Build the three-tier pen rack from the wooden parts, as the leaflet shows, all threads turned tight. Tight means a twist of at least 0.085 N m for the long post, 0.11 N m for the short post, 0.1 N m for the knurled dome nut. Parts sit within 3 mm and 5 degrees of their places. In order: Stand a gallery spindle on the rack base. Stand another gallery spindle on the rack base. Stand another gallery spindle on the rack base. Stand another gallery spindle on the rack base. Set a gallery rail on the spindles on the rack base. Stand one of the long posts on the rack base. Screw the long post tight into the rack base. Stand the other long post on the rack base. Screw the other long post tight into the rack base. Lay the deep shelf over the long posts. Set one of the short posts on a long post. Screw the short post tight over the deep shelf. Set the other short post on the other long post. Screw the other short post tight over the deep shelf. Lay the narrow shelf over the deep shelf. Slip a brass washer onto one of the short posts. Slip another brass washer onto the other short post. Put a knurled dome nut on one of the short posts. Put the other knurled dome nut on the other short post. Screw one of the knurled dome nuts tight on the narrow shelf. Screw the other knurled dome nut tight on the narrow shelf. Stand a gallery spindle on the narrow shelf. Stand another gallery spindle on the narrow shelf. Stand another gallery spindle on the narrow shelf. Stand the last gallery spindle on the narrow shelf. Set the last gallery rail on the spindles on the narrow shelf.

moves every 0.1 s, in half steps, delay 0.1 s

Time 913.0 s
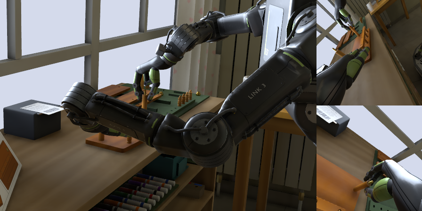C515 R495592628498600502405498532014t511534624i525563625m506562625r490543556l478541551e555541689 L475612549504599516476516404029t556396574i527357597m504347602r482355597l461378587e530577487

R499496501497392494500t503493500i499503500m500505500r500499504l500499503e582448539
R497496500497404497500t503497501m501502501r500499507l501499505
R497496500497416500500l501499504
R500496500497432500500r500499505l500500503
R500494500499462501500r500500502l500500502
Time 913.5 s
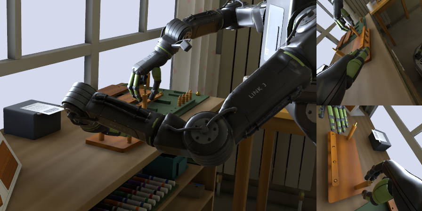C515 R494592629500600501412501452025t514527625i524566625m507566625r490540564l479540558e568532695 L475612549504599516476516404029t556396574i527357597m504347602r482355597l461378587e530577487

Rr500500502
Rr500500501
Rl501499501
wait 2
R501498496 L501498496
hold
L501498496
